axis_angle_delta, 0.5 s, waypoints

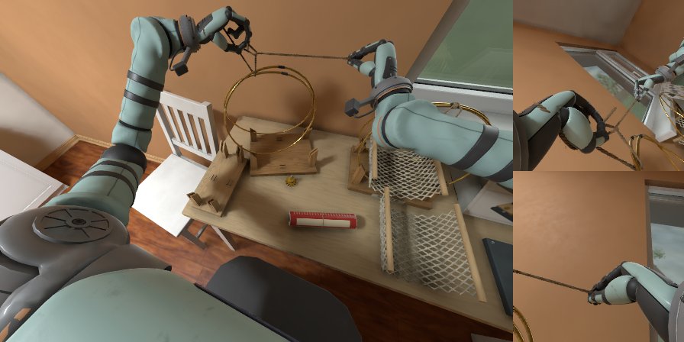R 612 17 1151, 67 65 -36, 56 -13 82, 0, tips 13 36 105, 17 42 105, 4 38 105. L 559 249 1177, 47 -65 -59, -33 50 -80, 0, tips 15 -33 91, 16 -43 92, 5 -38 53. Base. Head 24 49. Camera 131 33 1354, 50 27 -83, 40 -91 -5

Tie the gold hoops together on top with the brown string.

right position: 3.0 -2.4 3.6; rotation: -0.56 -0.66 -0.50 8.1; thumb: 0.1 1.2 -0.4; index: -0.1 -0.9 -0.3; middle: 0.0 -0.2 -0.1
left position: 0.5 -0.3 4.6; rotation: -0.40 -0.90 0.19 4.6; gripper: 0.0; thumb: 0.1 -0.8 -0.5; index: 0.2 0.7 -0.4; middle: 0.0 0.0 0.0
base: 0.0 0.0 0.0
